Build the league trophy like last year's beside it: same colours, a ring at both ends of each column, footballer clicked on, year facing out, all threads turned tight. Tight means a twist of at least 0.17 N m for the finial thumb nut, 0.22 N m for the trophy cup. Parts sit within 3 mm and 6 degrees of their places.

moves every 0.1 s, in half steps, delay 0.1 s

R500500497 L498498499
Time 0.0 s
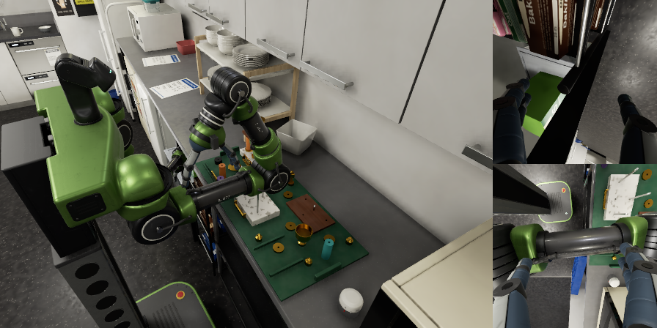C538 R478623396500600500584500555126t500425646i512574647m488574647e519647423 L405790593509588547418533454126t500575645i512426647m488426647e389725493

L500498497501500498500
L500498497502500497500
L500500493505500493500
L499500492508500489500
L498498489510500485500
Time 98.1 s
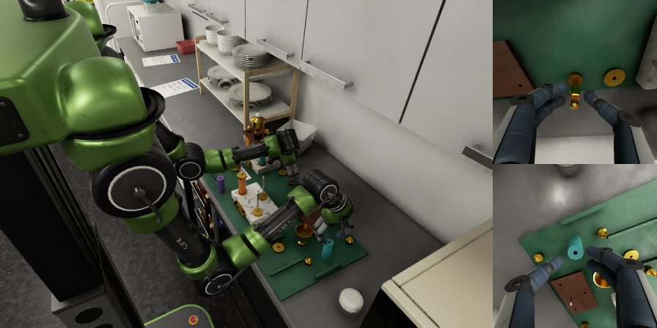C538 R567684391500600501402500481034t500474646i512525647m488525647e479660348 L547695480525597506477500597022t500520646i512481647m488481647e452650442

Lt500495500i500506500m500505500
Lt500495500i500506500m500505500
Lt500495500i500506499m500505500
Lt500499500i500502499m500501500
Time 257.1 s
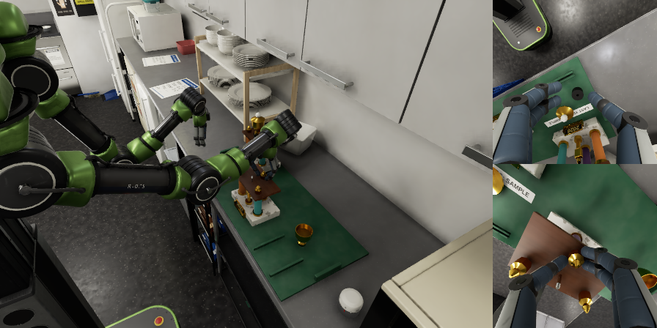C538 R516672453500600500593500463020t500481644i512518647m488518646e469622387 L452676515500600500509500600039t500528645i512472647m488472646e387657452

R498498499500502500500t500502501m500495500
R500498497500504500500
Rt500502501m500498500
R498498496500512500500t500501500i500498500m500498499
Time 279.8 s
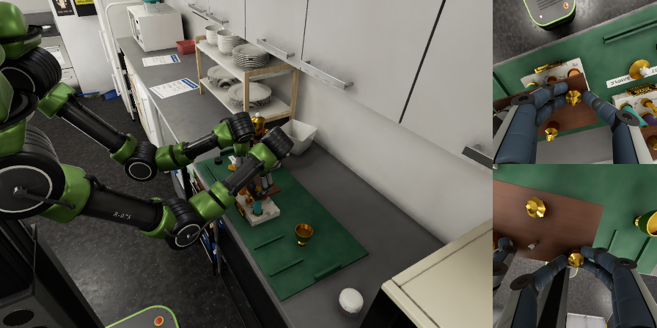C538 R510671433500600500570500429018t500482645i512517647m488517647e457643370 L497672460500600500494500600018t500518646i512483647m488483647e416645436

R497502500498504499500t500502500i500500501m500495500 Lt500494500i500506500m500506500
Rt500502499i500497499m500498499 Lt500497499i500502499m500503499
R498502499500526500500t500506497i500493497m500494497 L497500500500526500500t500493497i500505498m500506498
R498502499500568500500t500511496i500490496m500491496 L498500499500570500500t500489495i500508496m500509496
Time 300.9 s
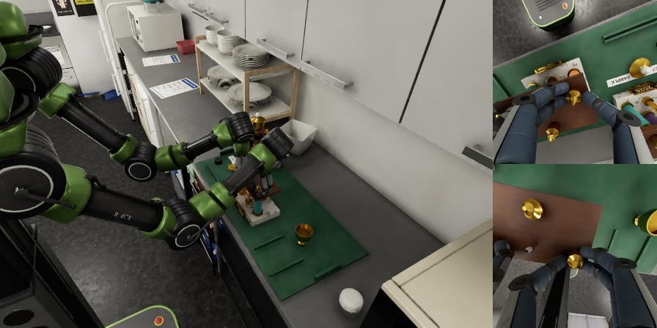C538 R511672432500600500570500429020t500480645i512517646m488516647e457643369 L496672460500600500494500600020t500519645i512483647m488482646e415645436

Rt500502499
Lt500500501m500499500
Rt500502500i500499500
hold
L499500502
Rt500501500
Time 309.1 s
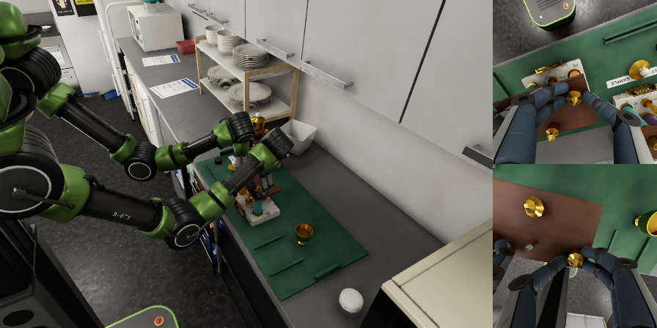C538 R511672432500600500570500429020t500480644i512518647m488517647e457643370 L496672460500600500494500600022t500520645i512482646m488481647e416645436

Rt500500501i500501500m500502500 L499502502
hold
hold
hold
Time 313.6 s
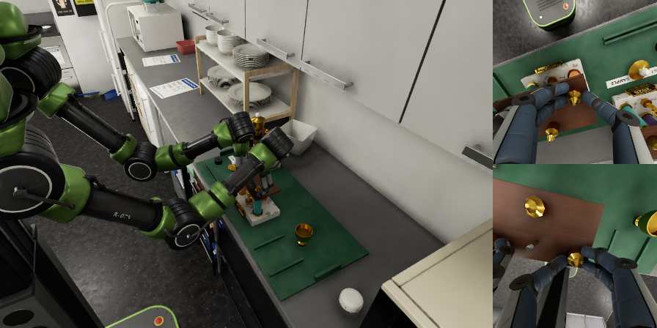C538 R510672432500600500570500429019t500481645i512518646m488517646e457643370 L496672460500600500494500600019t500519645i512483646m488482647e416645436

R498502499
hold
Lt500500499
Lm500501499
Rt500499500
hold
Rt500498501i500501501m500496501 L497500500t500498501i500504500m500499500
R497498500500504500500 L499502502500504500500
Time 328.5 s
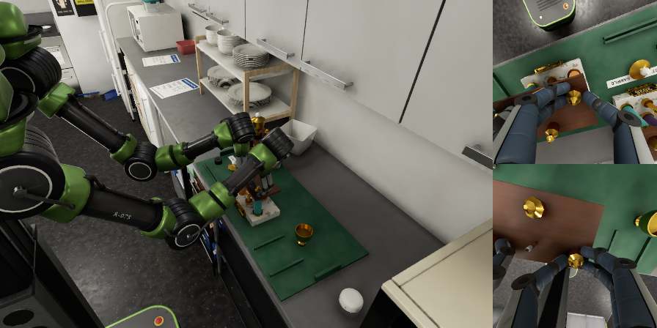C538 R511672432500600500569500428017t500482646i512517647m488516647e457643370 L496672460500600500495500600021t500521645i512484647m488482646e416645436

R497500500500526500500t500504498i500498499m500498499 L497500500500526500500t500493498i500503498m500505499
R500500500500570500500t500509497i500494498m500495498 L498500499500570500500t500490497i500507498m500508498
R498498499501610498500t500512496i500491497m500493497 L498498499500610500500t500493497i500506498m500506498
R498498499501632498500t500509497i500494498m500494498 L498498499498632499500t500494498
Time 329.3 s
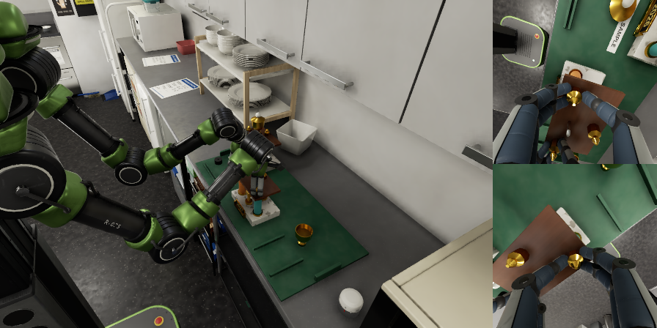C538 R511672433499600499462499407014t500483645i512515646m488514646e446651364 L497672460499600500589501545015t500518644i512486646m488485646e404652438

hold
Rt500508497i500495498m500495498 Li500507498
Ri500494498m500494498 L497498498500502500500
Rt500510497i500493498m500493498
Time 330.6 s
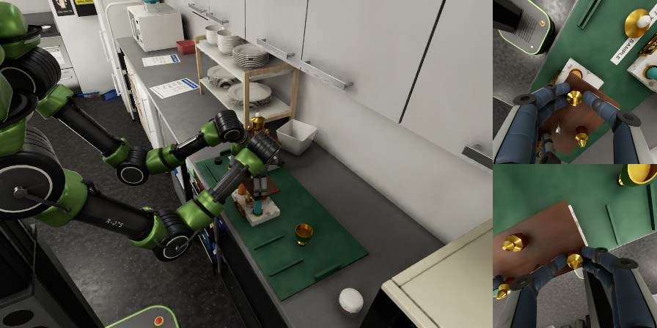C538 R511673432501600499543499410021t500480645i512518646m488517647e453647366 L496672460500600499527501596019t500520645i512484646m488483646e410648436

R496496499502402501500t500501499 L497496500503402500500
R496496499502446501500 L497496500503446500500
hold
hold
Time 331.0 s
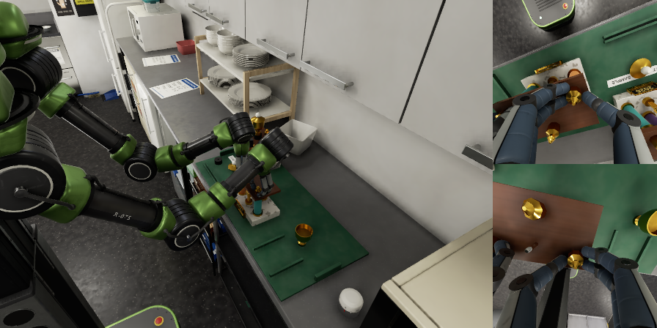C538 R511672432500600500570500429020t500481645i512518646m488517647e457643369 L496672460500600500494500600019t500519644i512484646m488482646e415645436

hold
Lm500501500
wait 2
L498500499
Rt500500501
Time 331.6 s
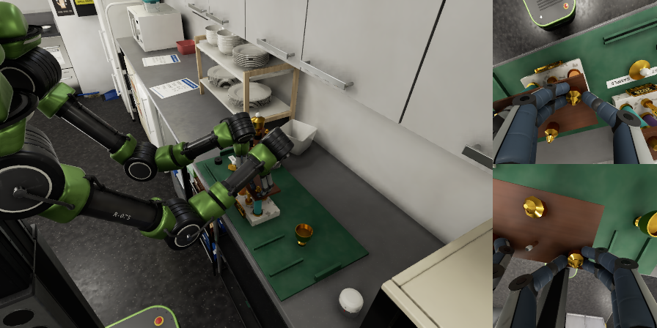C538 R511672432500600500570500429020t500480645i512518646m488517647e457643369 L496672460500600500494500600018t500519644i512484646m488483646e416645436

hold
L498500499
Lt500499500i500501500
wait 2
R497498500500502500500t500505500i500495500m500495500 L497500500500502500500t500503501i500499500m500504500
R497498500500504500500 L497498500500504500500
Rt500501500m500495500 Lt500502501m500499500
R498498499500510500500t500503499i500498499m500498499 L497498500500510500500t500496499i500503499m500502499
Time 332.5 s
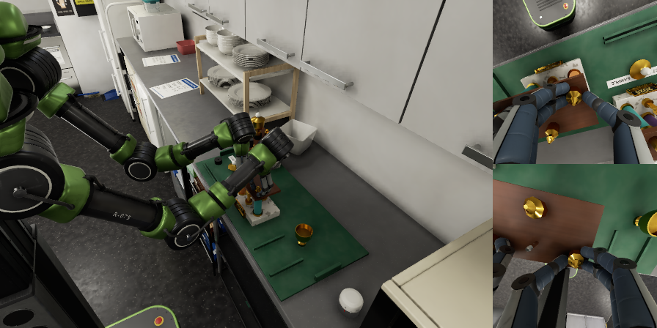C538 R511672432500600500570500428017t500482646i512516647m488516647e457643369 L496672460500600500495500600020t500521645i512483646m488484647e416645436

R498500499500548500500t500508497i500495498m500495498 L497500500500546500500t500491497i500507498m500505497
R497500500498590499500t500513495i500493497m500492497 L498500499500590500500t500488496i500509497m500508497
R497498500498624499500i500493497m500492496 L498498499500624500500t500494498i500505498m500505498
R498498499501638498500t500513495i500492498m500491497 L498498499501638498500i500505499m500505499
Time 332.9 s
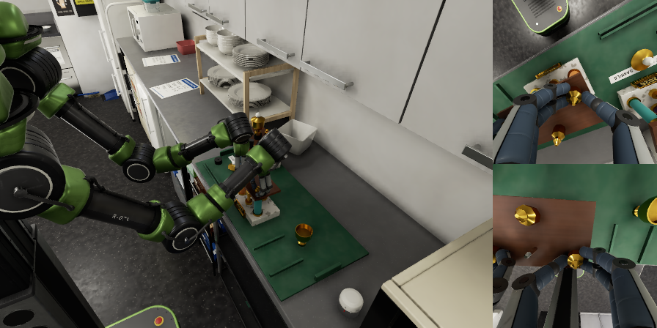C538 R511672433500600499544499410015t500483645i512515646m488514647e453647367 L497673460499600499525501597015t500517644i512485646m488485645e411648436

R501498498501642498500i500492497 L498496499500642497500t500494498i500506499m500506499
R501496498502636497500 L498496499500636497500t500492497i500507498m500506498
R501496498502598497500 L498496499501598496500t500491497m500507498
Li500508497
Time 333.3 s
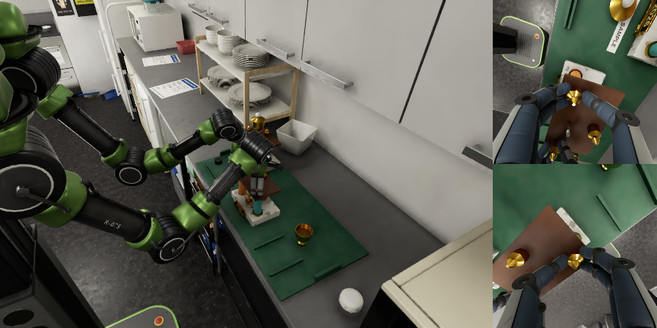C538 R511672433499600499468499405014t500483645i512515646m488514647e445652364 L497673460499600500586501550015t500518644i512486646m488485646e404652439

hold
R500496497500504500500
hold
L498498499500500500500
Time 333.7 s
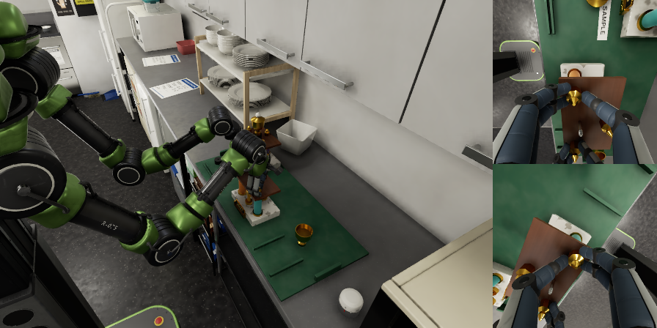C538 R511672433500600500454500411014t500483645i512515646m488514647e444652364 L497672460500600500593500537015t500517644i512486646m488485646e403653439

Rt500506498i500496499m500495498 Lt500496499i500504499m500504499
R498496499500496500500t500501500i500499500m500499500 L498498499500498500500t500501500i500501500m500501500
R498498499500470500500t500498500i500502500m500502500 L498498499500472500500t500502500i500499500m500499500
R497498498498426499500t500497500i500503500m500503500 L497498500499428502500t500501500
R497498498500388500500 L497498500499390502500
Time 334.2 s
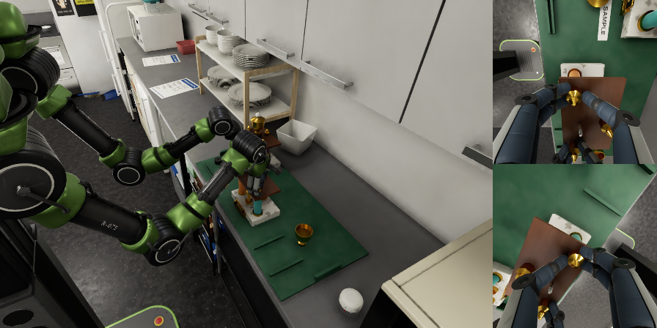C538 R511672433500600500461500408018t500481646i512517647m488516647e446652364 L497672460500600500590500544018t500519645i512485646m488484646e404652438

R498498499500366500500 L498498499502368501500
R498498499502360501500 L498498499503360500500
R497498500502358501500 L498498499503356500500
R496496499502382501500 L497498500503380500500
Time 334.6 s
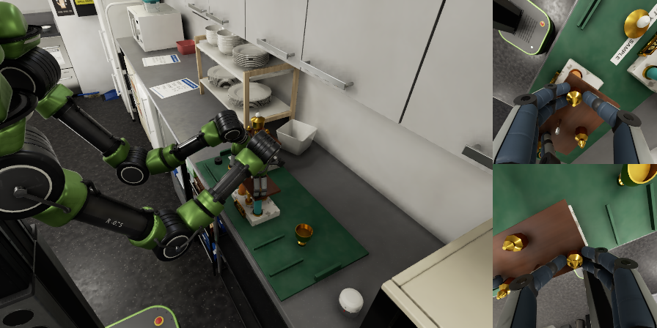C538 R511672432500600499543499410022t500479646i512518647m488518647e454646367 L497673460500600499526501596018t500520645i512484646m488483646e411648436

R494496501502424501500 L497496500503424500500t500499499
Rm500501500
Rt500501500m500502500
hold
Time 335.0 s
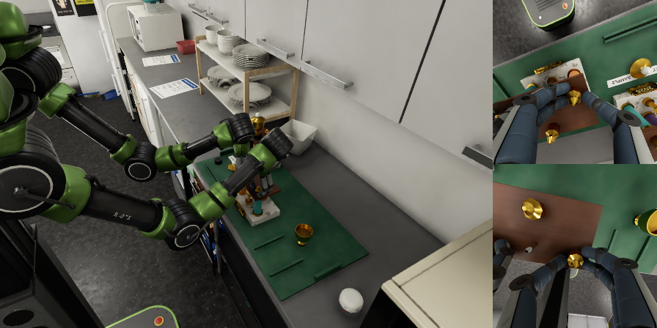C538 R511672432500600500570500429022t500479646i512518647m488518647e457643370 L496672460500600500493500600018t500519644i512484646m488483646e416645436

Ri500501500
Rt500504500i500496500m500495500 Lt500503501
R500500500500502500500t500505500i500495500 L497498500500502500500t500498500i500503499m500503499
R498500499500504500500t500505500m500494500 L497498500500504500500t500494499i500506498m500507498
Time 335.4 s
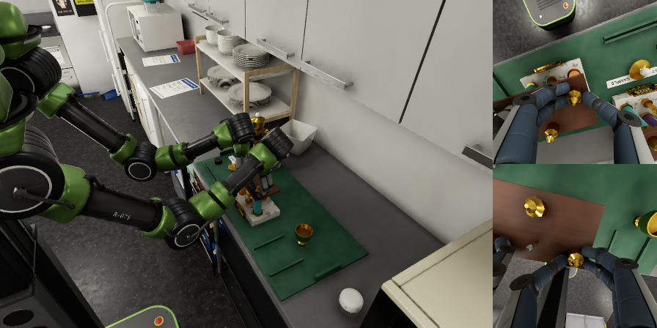C538 R511672432500600500570500429019t500481646i512518647m488517647e457643370 L497672460500600500494500600019t500520644i512484646m488483646e416645436

Rt500501500i500499500m500499500 Lm500506498
R498500499500510500500t500506497i500496498m500496498 L497498500500510500500
R498500499500548500500t500510496i500493497m500493497 L498498499498548499500i500506498m500506498
R500500500500592500500t500513494i500491496m500490496 L498498499498590499500t500495498
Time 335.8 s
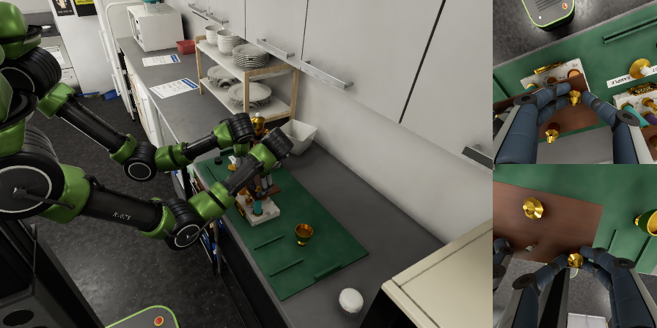C538 R511672432500600500567500426016t500482646i512516647m488515647e457644369 L497672460500600500498500600016t500518644i512485646m488485646e415645436

R498498499500624500500i500492497m500491497 L498498499500624500500i500507498
R498498499501638498500m500492497 L498498499500638500500t500494498m500506498
R501498498501642498500t500512496 L498498499501642498500m500507498
R501496498501636498500 L498498499500636497500t500492498i500507498m500507498
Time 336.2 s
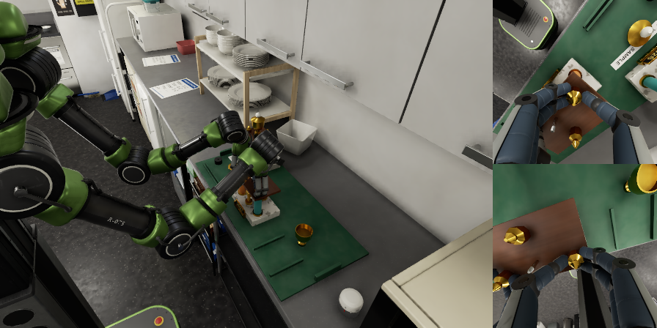C538 R511673433499600499506499400014t500483645i512515646m488514646e449650365 L497672460499600499561501579015t500518644i512486646m488485646e406651437

R501496498501598498500 L498498499501598496500t500491497m500508497
R498496499502554497500
hold
Li500507497
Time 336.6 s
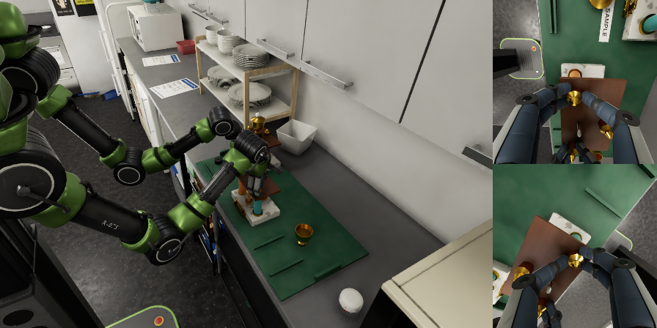C538 R511672433500600500455500411015t500483645i512515646m488514646e444652364 L497672460500600500593500537014t500517644i512486646m488485646e403653439

hold
hold
R500496497500498500500t500506498i500496499m500496499 L498496499500498500500t500496499i500504499m500504499
R500496497500488500500t500499500i500499500m500499500 L498498499500490500500t500499500i500500501m500501500
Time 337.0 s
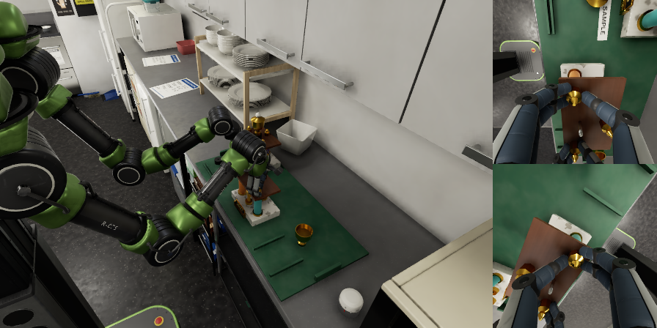C538 R511672433500600500454500411015t500483645i512515646m488514646e444652364 L497672460500600500593500537015t500518644i512486646m488485646e403653439

R497498498499450502500t500498500i500501500m500502500 L498498499499452502500t500501500i500499500m500499500
R497498498497408500500t500498500i500503500m500503500 L498498499499408502500t500501500i500499500
R498498499500376500500 L498498499500376500500
R498498499502362501500 L498498499502362501500
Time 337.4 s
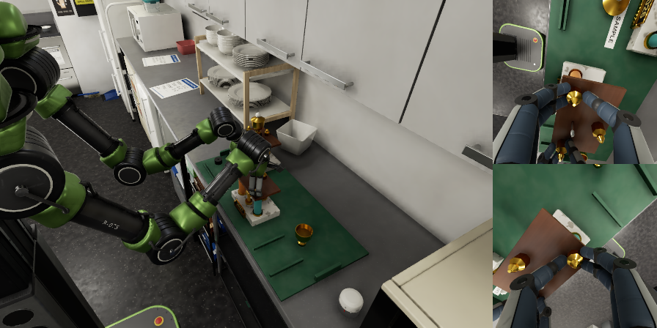C538 R511672432500600499504499400021t500480646i512518646m488517647e448650365 L497672460499600499563501578018t500520645i512485646m488483646e406651437

R498498499502358501500 L497498500503358500500
R496496499502364501500 L497498500503364500500t500499499
R496496499502402501500 L497496500503402500500
R496496499502446501500 L497496500502446501500
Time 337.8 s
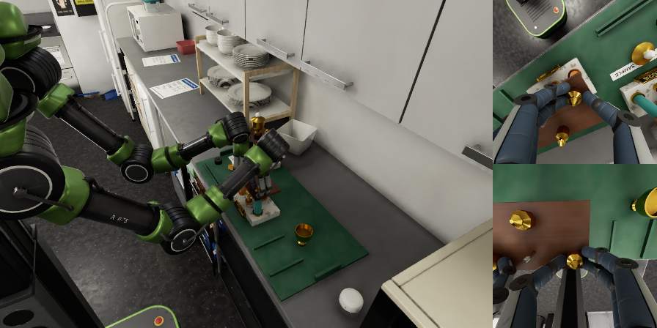C538 R511672432500600499564499423021t500480646i512518646m488518647e456644369 L497673460500600499502501600018t500519644i512484646m488483646e414646436

R497498500
Li500501499
hold
hold
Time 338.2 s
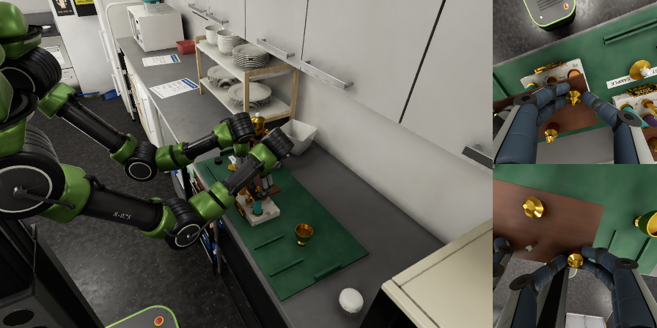C538 R511672432500600500570500429021t500480645i512518646m488518647e457643370 L496672460500600500494500600018t500519644i512484646m488483646e416644436

R497498500500502500500t500505500i500495500m500494500 L498498499500502500500t500499502i500499500m500499500
R497498500500504500500 L498498499500504500500t500501501i500501500m500502499
Rt500500499 Lt500497499i500505499m500506498
R498498499500510500500t500503499i500499499m500497499 L497498500501510498500t500493497i500508498m500508498
R498500499500548500500t500507497i500495498m500494497 L497498500500548500500m500507498
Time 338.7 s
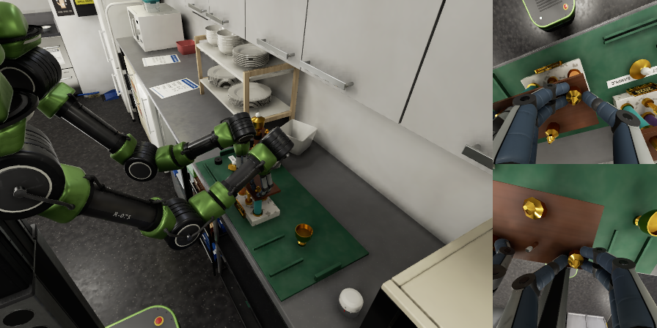C538 R511672432500600500569500428018t500481646i512516647m488515648e457643370 L497672460499600500495500600017t500519644i512485646m488484646e416645436

R497500500500592500500t500512496i500493497m500491496 L498498499498590499500t500493498i500507498m500507498
R497498500501624498500t500513495i500492497m500491496 L498498499498624499500t500492498i500507498m500507498
R498498499501638498500 L498498499500638497500
R498498499501642498500 L498498499501642498500t500491497i500508497m500508497
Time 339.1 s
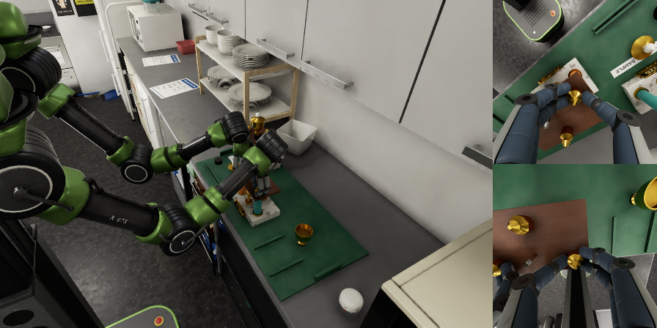C538 R511672433500600499516499401015t500483645i512515646m488514646e451649365 L497672460499600499553502585015t500518644i512486646m488486646e408650437

R500496500501636498500 L498498499502634497500
R500496500501596498500 L500498500502596497500
R498496499502552497500 L500498500500554497500
hold
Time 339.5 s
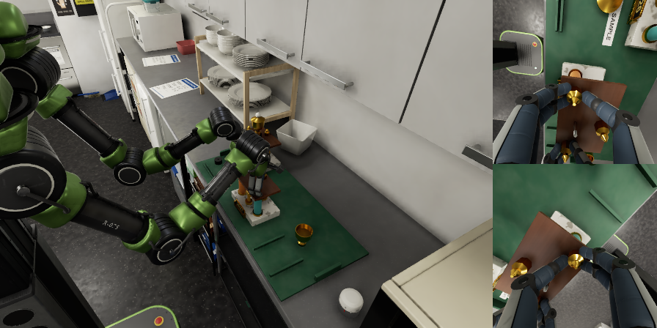C538 R511672433499600500458499409015t500483645i512515646m488514646e445652364 L497672460500600500591500541015t500518644i512486646m488486646e403652439

hold
hold
R498496499500500500500
hold
Rt500506499i500496499m500496499 L498498499500498500500t500496499i500504499m500505499
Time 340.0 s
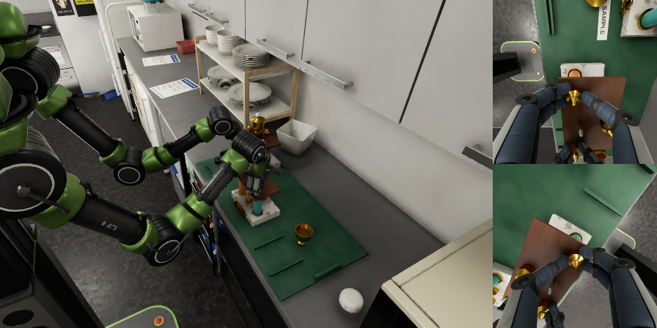C538 R511672433500600500454500411015t500483645i512515646m488514646e444652364 L497672460500600500593500536015t500517644i512486646m488485646e403652439

R498496499500496500500t500499500i500499500m500499500 L498498499500496500500t500499500i500501500m500501500
R498498499500472500500t500498500i500501500m500501500 L497498498500470500500t500502500i500499500m500499500
R497498498500428500500i500502500m500502500 L496498499500428500500t500501500
R497498498499390502500 L496498499500388500500
R498498499500366500500 L497498500500366500500
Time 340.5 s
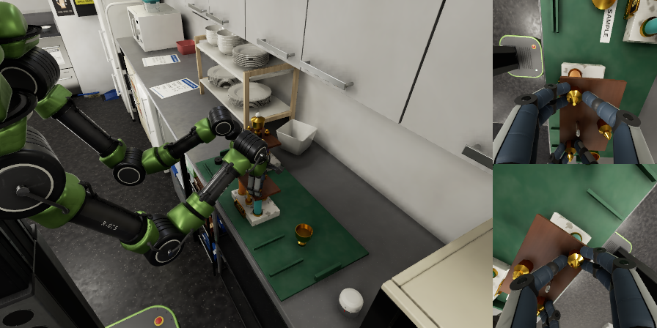C538 R511672432500600499484499401019t500480645i512517647m488516647e447651364 L496672460500600499577501564018t500520645i512485646m488484646e405652438

R498498499502358501500 L498498499502358501500
R498498499502358501500 L498498499502356501500
R496498499502382501500 L497496500503382500500t500499499
R496496499502426501500 L497496500503426500500
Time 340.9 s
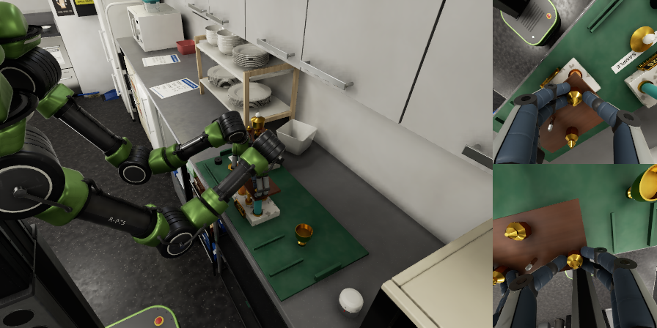C538 R511672432500600499552499415020t500480645i512517647m488517647e456645368 L496673460500600499516501599018t500520645i512484646m488483646e414646436

R496498499502466501500 L497496500503466500500t500499499
hold
hold
hold
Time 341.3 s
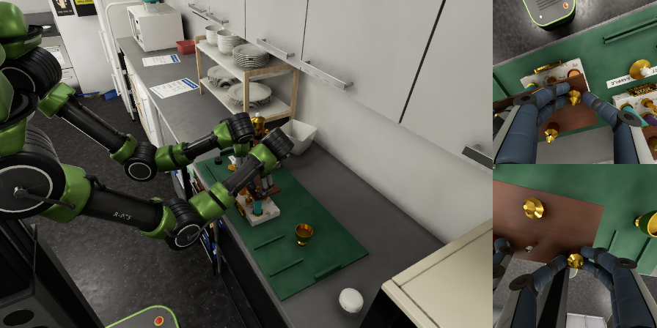C538 R511672432500600500570500429020t500480645i512517647m488517647e457643369 L496672460500600500493500600018t500519644i512484646m488483646e416645436

R497498500500502500500t500503501i500496500m500495500 L497500500499504502500t500502502
R497498500500504500500t500504501i500495500m500494500 Lt500498500i500504499m500504499
Rt500499500 L497500500500504500500t500493498i500507497m500508497
R497500500498510499500t500503499i500498499m500497499 L497498500500510500500t500494498i500506498m500507498
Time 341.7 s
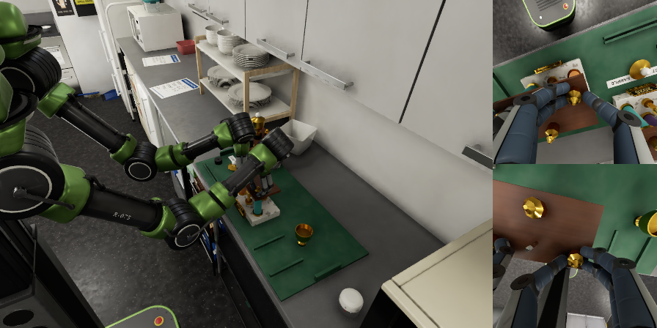C538 R511672432500600500570500428017t500481646i512516647m488515648e457643369 L496672460500600500495500600018t500519645i512485646m488484646e416645436

R497500500498548499500t500508497i500495498m500494497 L498498499500548500500
R497500500498592499500t500513495i500493497m500492496 L500498500498590499500t500494498i500506498m500506498
R497498500500624500500i500493497m500491496 L498498499498624499500i500507498
R498498499501638498500t500512495i500491497m500490496 L498498499500638497500
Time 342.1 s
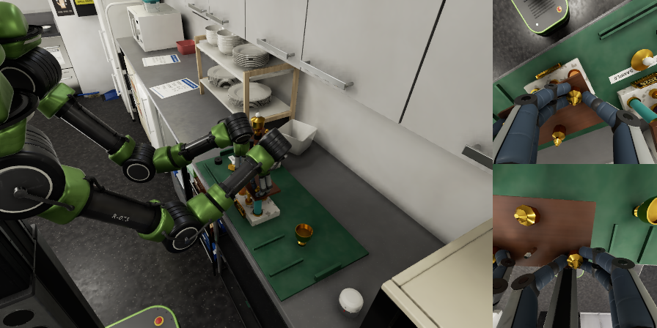C538 R511672432500600499544499410015t500482645i512515646m488514647e453647367 L497672460499600499526501597015t500518644i512486646m488485646e411648436

R498498499501642498500t500511496i500492497 L498498499501642498500m500506498
R498496499502636497500t500512496i500491497 L498498499502634497500t500492498m500507498
R500496500502598497500 L500496500501596496500t500491497i500507498m500508498
Ri500492497 L500496500500552497500
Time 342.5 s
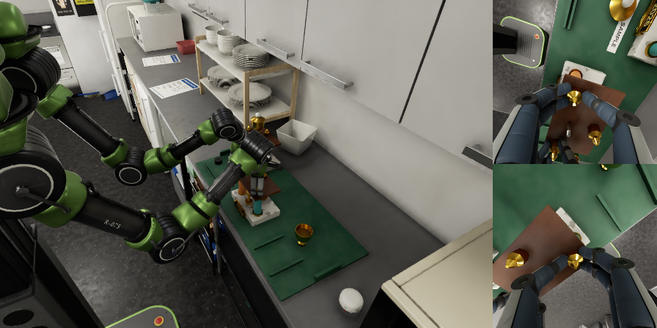C538 R511673433499600499462499408014t500483645i512514646m488514647e445652364 L497672460499600500589501545015t500518644i512486646m488485646e403652439

hold
Rt500508497i500494498m500493497 L498498499500506500500t500492497i500508497m500508497
hold
hold
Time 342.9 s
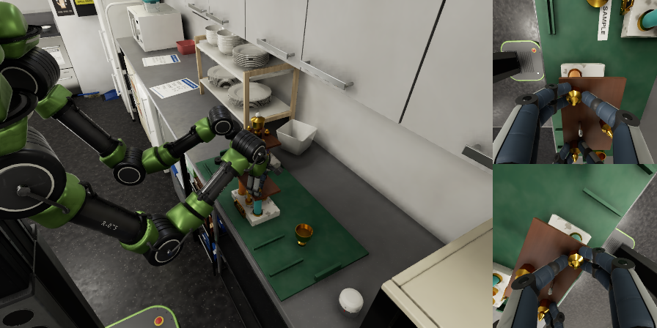C538 R511672433500600500454500411015t500483645i512515646m488514647e444652364 L497672460500600500593500537015t500518644i512486646m488485646e403652439

hold
R498496499500498500500t500504499i500497499m500496499 L498498499500498500500t500496499i500504499m500504499
R498496499500488500500t500499500i500499500m500499500 L498498499500488500500t500500501i500500501m500500501
R497498498500450500500t500498500i500501500m500501500 L498498499500450500500t500502500i500498500m500498500
R497498498500408500500t500497500i500503500m500503500 L497498500500408500500
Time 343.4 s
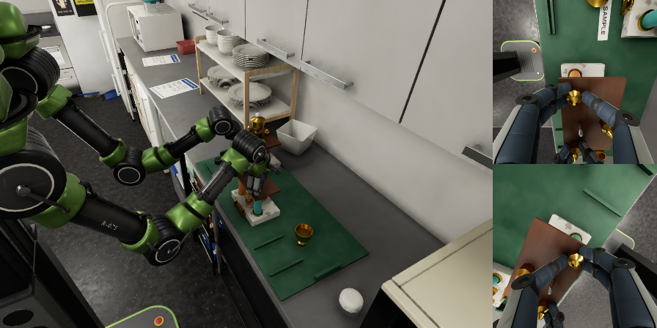C538 R511672433500600499462499408018t500481645i512516647m488515647e445652364 L497672460500600499590501544017t500519645i512485647m488484647e403652439

R497498498500376500500 L497500500500376500500
R498498499500362503500 L498498499502362501500
R498498499500358503500 L498498499503358500500t500499500
R497498500502364501500t500501500i500501500m500502500 L498496499503364500500
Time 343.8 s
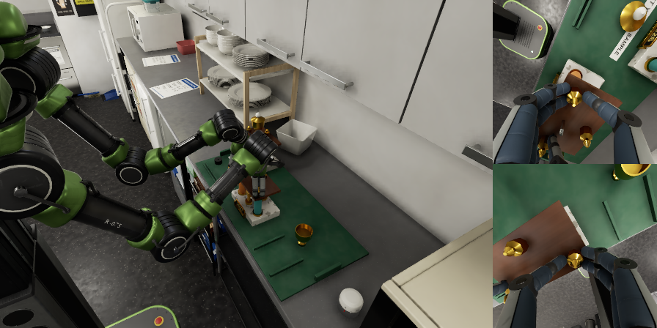C538 R511672432500600499524499403022t500479645i512518647m488518647e453647367 L496673460499600499546502589019t500520644i512484646m488483647e410648436

R497496500503402502500 L497496500503402500500
L497496500503446500500
R496496499
R494498498500496500500 Li500501500
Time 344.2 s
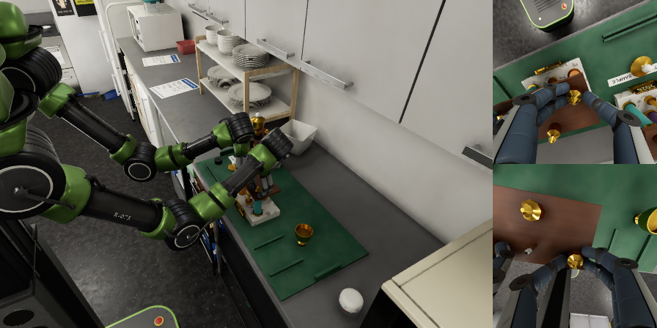C538 R511672433500600500570500428022t500480645i512519647m488519647e458643370 L497672460500600500495500600019t500519644i512484646m488483646e416645436

hold
R498500499 Lm500501500
hold
Rt500505500i500494500m500494499 Lt500502501i500500501m500505500
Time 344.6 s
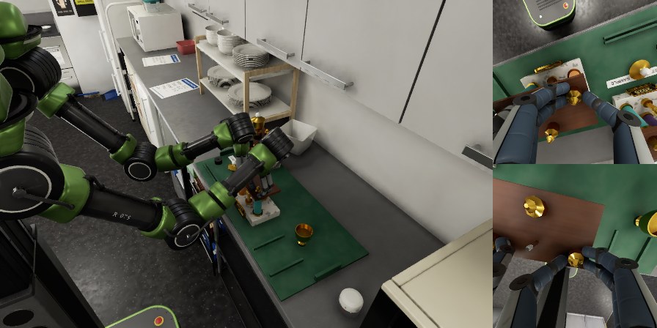C538 R510672432500600500570500429022t500480645i512519647m488519647e457643370 L496672460500600500494500600019t500519644i512484646m488483647e416645436

R497498500500504500500 L497500500500504500500
R497498500t500499500m500494500 Lt500500501i500501499m500501499
Rt500501500i500498500m500499500 Lt500495498i500505498m500504498
R498500499498526499500t500506498i500495498m500496499 L497498500500526500500t500490497i500508497m500507497
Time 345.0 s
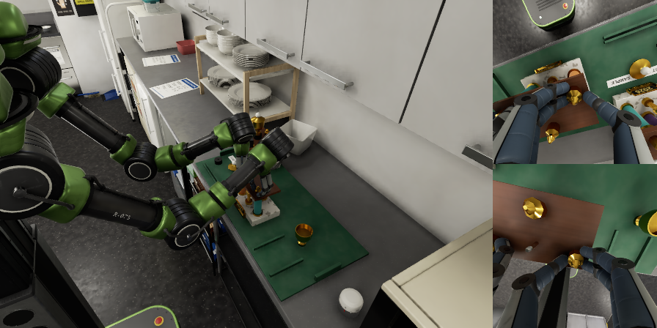C538 R511672432500600500569500428018t500481646i512516647m488516647e457643369 L497672460500600500495500600019t500520645i512484647m488484647e415645436

R497500500498570499500t500512496i500493497m500494497 L497498500498570499500
R497500500498610499500t500514494i500491496m500492496 L497498500498610499500t500494498i500506498m500506498
R498498499501632498500t500513495m500492497 L498498499500632500500
R498498499501640498500i500491497m500492497 L498498499501640498500t500494498i500507498m500507498
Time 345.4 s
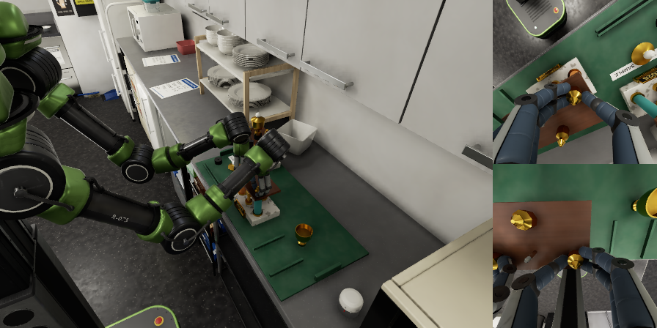C538 R511673433500600499535499406014t500483645i512514647m488515646e452648366 L497673460499600499535501594015t500518644i512485646m488485646e409649436

R500496497502642497500 L498498499501642498500t500492497i500508497
R501496498502618497500 L498496499500618497500t500491497i500508497m500508497
R498496499502576497500 L500496500501576496500
R498496499
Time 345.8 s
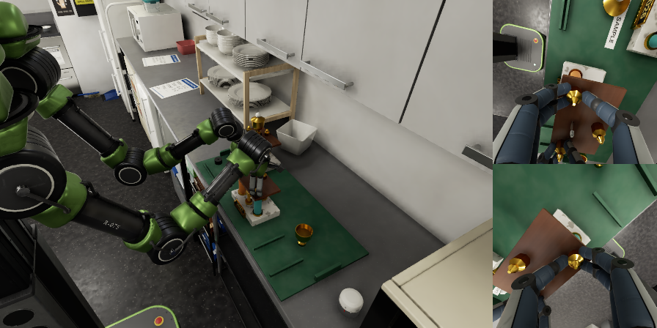C538 R511673433500600500458500409014t500483645i512515647m488515646e445652364 L497673460499600500591501541015t500518644i512486646m488486646e403652439

hold
hold
hold
R498496499500496500500t500509497i500493497m500494498 L498496499500498500500t500494498i500507498m500506498
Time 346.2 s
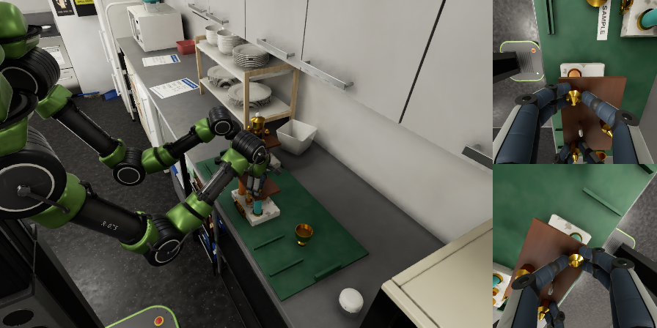C538 R511673433500600500454500411014t500483645i512515647m488515646e444652364 L497673460500600500593500537014t500517644i512485646m488486646e403653439

R498496499500488500500t500503499i500498499m500498499 L497496500500488500500t500498499i500502499m500502499
R498498499500450500500t500499500i500501500m500501500 L497496500499450502500t500501500i500499500m500499500
R497498498500408500500t500498500i500502500m500502500 L497498500499406502500t500502500i500498500m500499500
R497498498500376500500t500498500i500502500m500502500 L496498499500374500500t500501500
